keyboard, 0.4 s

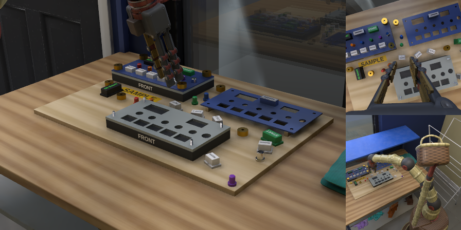R -30 470 1245, 24 96 18, 58 0 -81, 40. Base. Camera 589, -1 42 91, 100 3 0

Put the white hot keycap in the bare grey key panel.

> d4 f18 w6 j1
